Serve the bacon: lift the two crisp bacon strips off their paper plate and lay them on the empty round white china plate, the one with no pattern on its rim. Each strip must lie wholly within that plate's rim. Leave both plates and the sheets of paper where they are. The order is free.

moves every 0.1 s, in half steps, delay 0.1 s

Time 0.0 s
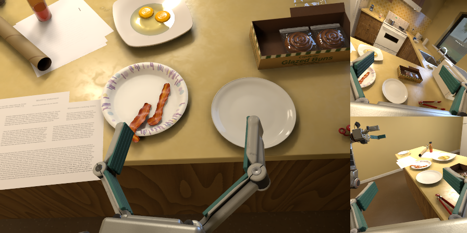C560 R623613297404511526526500597144e745663260 L497585293519507598593467484144e490660201

hold
L497510510499502503500
L494524524496504506500
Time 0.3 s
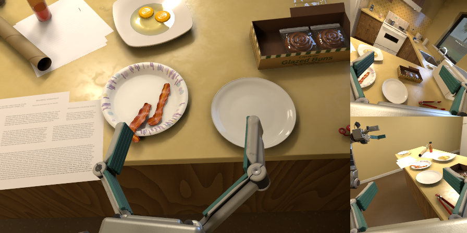C560 R623613297404511526526500597144e745663260 L497585293519507598593467484144e490660201

L485548546491506510500
L475572567487508516477
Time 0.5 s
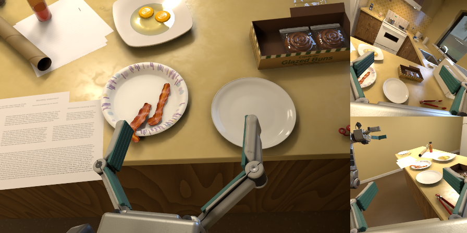C560 R623613297404511526526500597144e745663260 L497587295521508598593468483144e490660201

L472592581483510519500
L468606588480512522460
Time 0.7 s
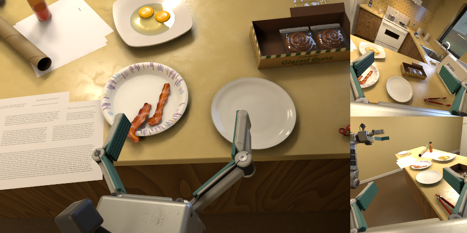C560 R623613297404511526526500597144e745663260 L495592301522513597594471482144e490659200

L469610590480512522460
L470614592480510522460
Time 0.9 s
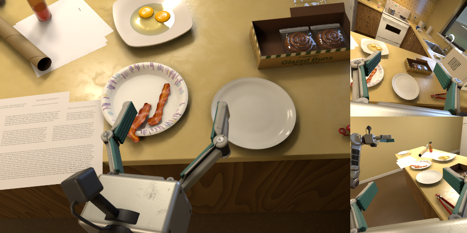C560 R623613297404511526526500597144e745663260 L493600308525519595595476480108e489658199

L469616590482510521474
L469616590482508521465
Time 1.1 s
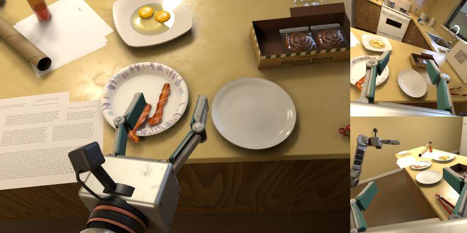C560 R623613297404511526526500597144e745663260 L490609315527525593596480478077e488656200

L470618588483508519500e482480526
L470618586483508519468e483478534
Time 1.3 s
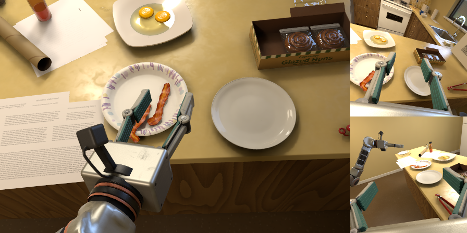C560 R623613297404511526526500597144e745663260 L488618322528531591596484476054e486654201

L471620585483508519500e482478538
L471620583483508519500e482478545
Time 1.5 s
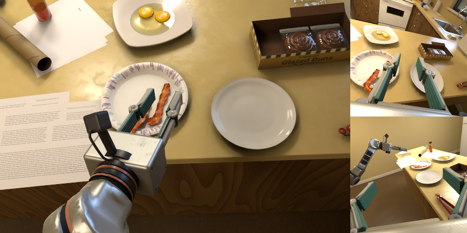C560 R623613297404511526526500597144e745663260 L486627329528536589596488474031e485653203

L471622583483508519500
L470620581485506518500
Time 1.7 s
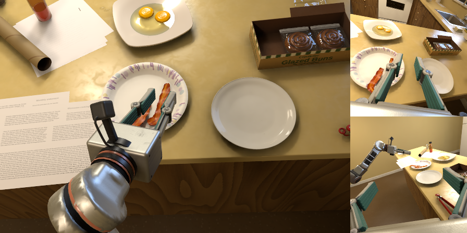C560 R623613297404511526526500597144e745663260 L484637335529541586596491472030e483651206

L471620579485506516500
L474618575487506516500
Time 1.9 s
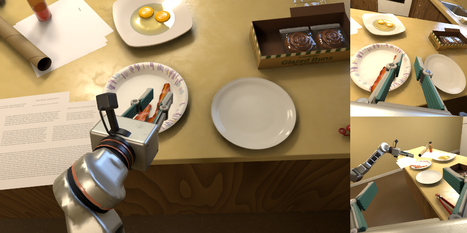C560 R623613298404511526526500597144e745663260 L481646342529546584595495470030e482649210

L477604566488506513500
L481582554490504512500e507498555
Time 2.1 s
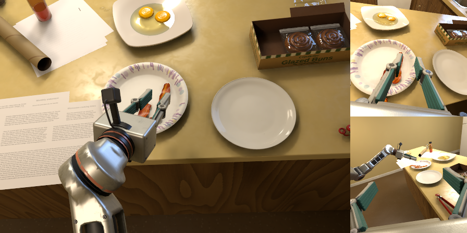C560 R623613297404511526526500597144e745663260 L480655347529551581595497469030e481648215

L488554536e508502540
L494530519
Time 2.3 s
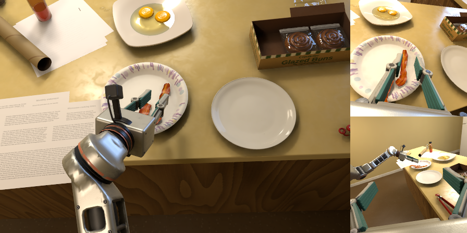C560 R623613298404511526526500597144e745663260 L478662352528554580594499467030e482647220

hold
hold
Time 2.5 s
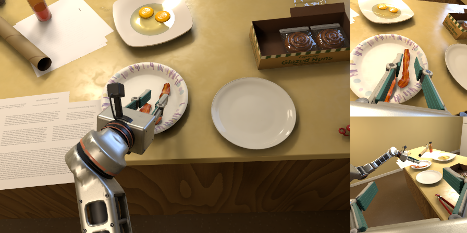C560 R623613297404511526526500597144e745663260 L478664353528555579594500467030e482648222

hold
hold
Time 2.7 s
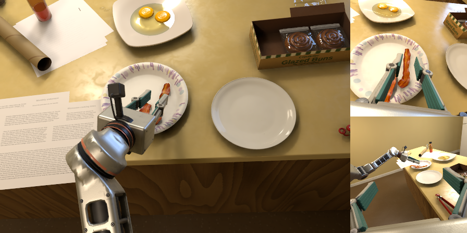C560 R623613297404511526526500597144e745663260 L478664353527555579595500467030e482648222

L504512511
L508528523
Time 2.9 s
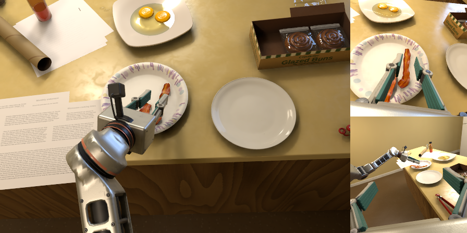C560 R623613297404511526526500597144e745663260 L478664353527555579595500467030e483648222

L511544530
L512552532
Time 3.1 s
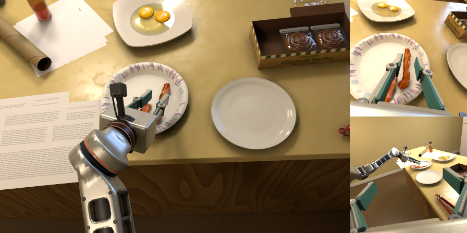C560 R623613297404511526526500597144e745663260 L478667355527555579595500467030e483648224

L509550524
L505540515
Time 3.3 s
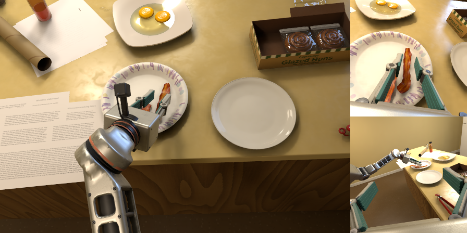C560 R623613298404511526526500597144e745663260 L479671357527555579594500467030e485650226

L503526508
hold
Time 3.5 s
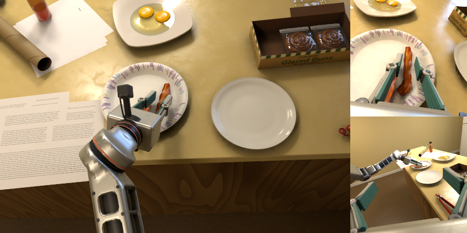C560 R623613297404511526526500597144e745663260 L480674359527555579595500467030e486651227

hold
L500502500500500500490
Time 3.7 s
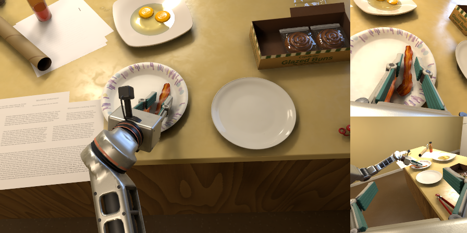C560 R623613297404511526526500597144e745663260 L480675359527555579595500467030e486652227

hold
hold
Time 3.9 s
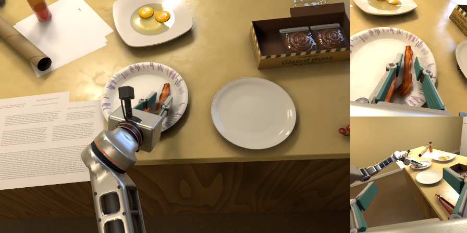C560 R623613297404511526526500597144e745663260 L480675359527555579595500467030e486652227

hold
hold
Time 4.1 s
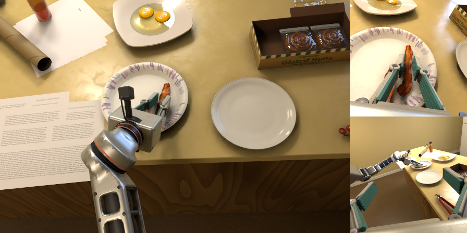C560 R623613297404511526526500597144e745663260 L480675359527555579595500467020e486652227

hold
hold
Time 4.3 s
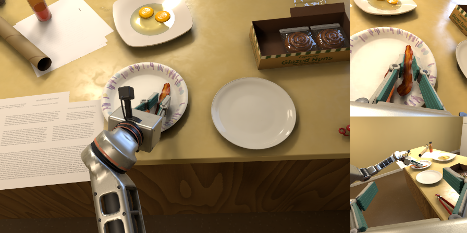C560 R623613297404511526526500597144e745663260 L480675359527555579595500467020e486652227

hold
L500500500500500500497
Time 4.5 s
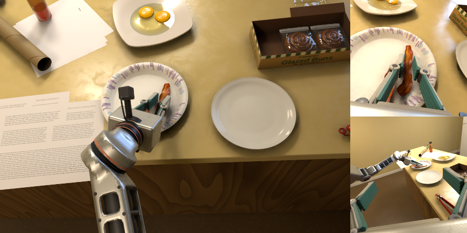C560 R623613297404511526526500597144e745663260 L480675359527555579595500467020e486652227

hold
hold
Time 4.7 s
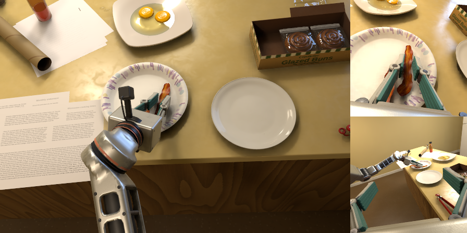C560 R623613297404511526526500597144e745663260 L480675359527555579595500467020e486652227

hold
hold
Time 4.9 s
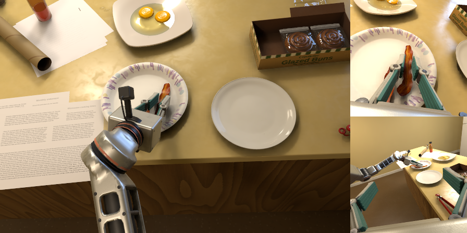C560 R623613297404511526526500597144e745663260 L480675359527555579595500467018e486652227

L501486502
L504468501
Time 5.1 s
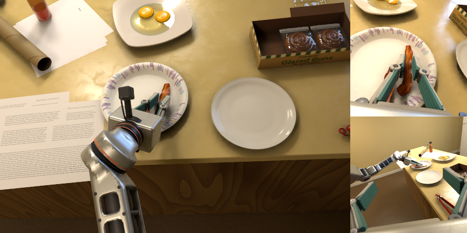C560 R623613297404511526526500597144e745663260 L480675359527555579595500467018e486652227

L518444498500504500500
L538430493500510500500e485478499
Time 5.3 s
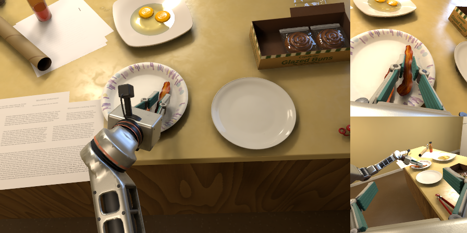C560 R623613298404511526526500597144e745663260 L480673359527555579595500467018e486651227

L570432487500518500500e487480498
L598446481500526500500e492488496
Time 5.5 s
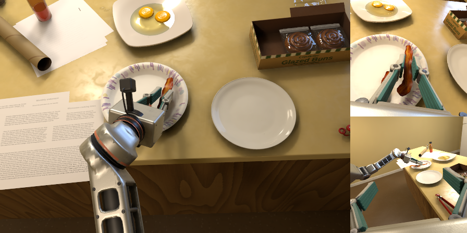C560 R623613297404511526526500597144e745663260 L483667358529555578594500465018e485649227

L620466478500532500500e497496497
L631482473500534500500e502504499
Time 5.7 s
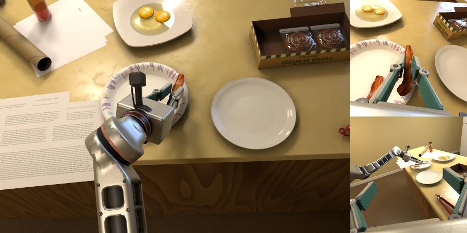C560 R623613297404510526526500597144e745663260 L491663357534555576591500459018e484648227

L637492473500536500500e505508502
L639498473500536500500e509510507
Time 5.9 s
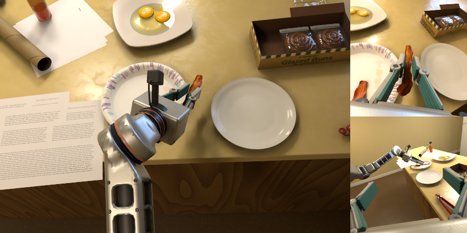C560 R623613297404511526526500597144e745663260 L501661355541555573587500451018e484648227

L639506473499536498500e512512510
L637512473499536498500e516516513
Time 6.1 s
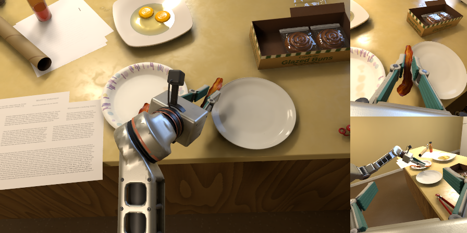C560 R623613297404511526526500597144e745663260 L512661353547555569582501443018e484649227

L629524474499534498500e519520517
L619534476500532500500e521524516
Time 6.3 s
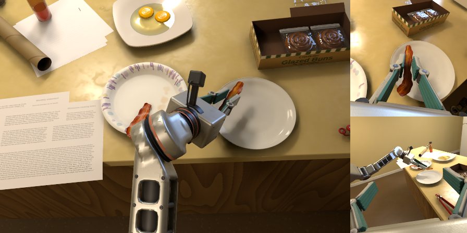C560 R623613297404511526526500597144e745663260 L522662351554555564576500435018e485650228

L597536479500526500500
L569530485500520500500
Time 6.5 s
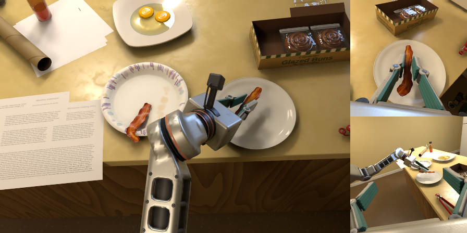C560 R623613298404511526526500597144e745663260 L531665349559555559571500429018e487652229

L542518491
hold
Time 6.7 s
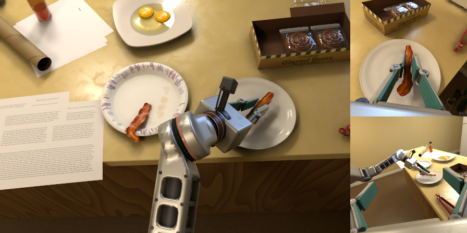C560 R623613297404511526526500597144e745663260 L537668348562555556567500426018e488653230

hold
hold
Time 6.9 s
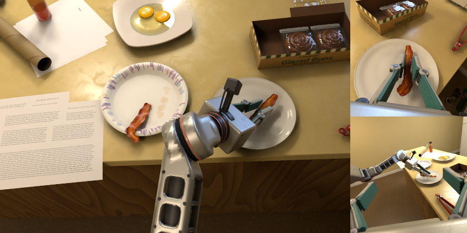C560 R623613297404511526526500597144e745663260 L538668347563555555566500425018e489654230

hold
L501514497
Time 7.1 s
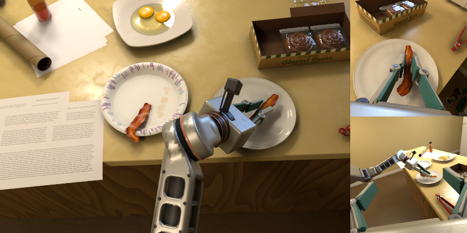C560 R623613297404511526526500597144e745663260 L538668347563555555566500425018e489654230

L501526497
L501534497
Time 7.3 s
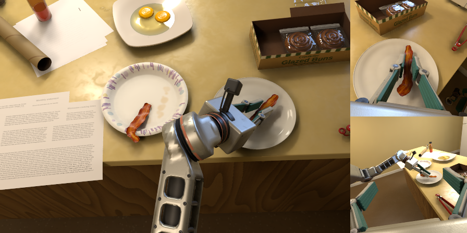C560 R623613297404511526526500597144e745663260 L539669347563555555566500425018e489654230

L501532497500500500508
hold
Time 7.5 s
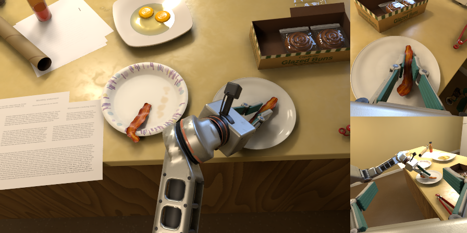C560 R623613297404511526526500597144e745663260 L539672347563555555566500425018e489655230

hold
L500506500
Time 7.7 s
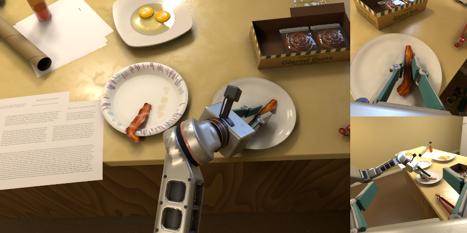C560 R623613297404511526526500597144e745663260 L539674347563555555566500424023e490656229

hold
hold
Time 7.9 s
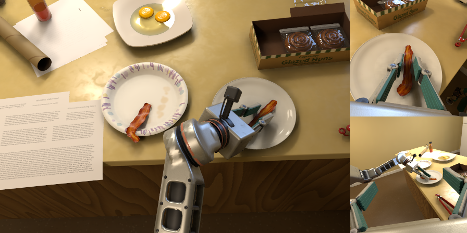C560 R623613297404511526526500597144e745663260 L539674347563555555566500425026e490656229

hold
hold
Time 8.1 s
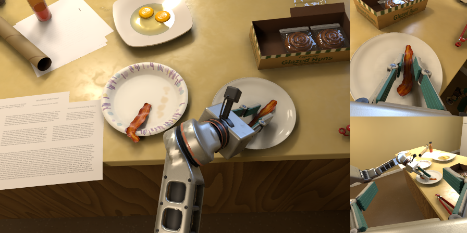C560 R623613297404511526526500597144e745663260 L539674347563555555566500425026e490656229

L498484501
L494466500
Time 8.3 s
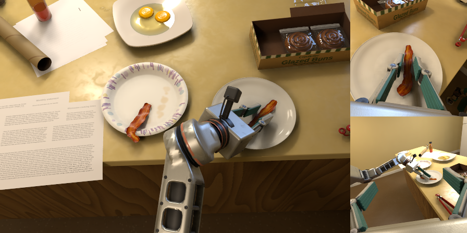C560 R623613297404511526526500597144e745663260 L539674347563555555566500425026e490656229

L478442499500496500500
L458430496498492501507
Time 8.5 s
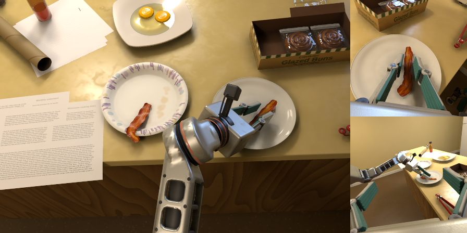C560 R623613297404511526526500597144e745663260 L538671347563555555566500425026e489655229

L425432493498488501500e469462486
L397446491496482501508e468462478
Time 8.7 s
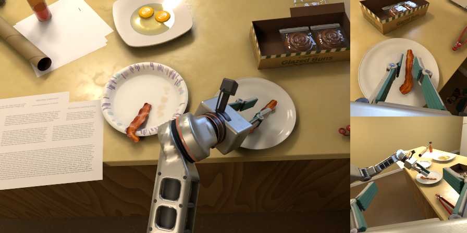C560 R623613297404511526526500597144e745663260 L535666347561555556567500426032e487653229

L373468491494480502500e469464469
L362484489495478504500e470466464
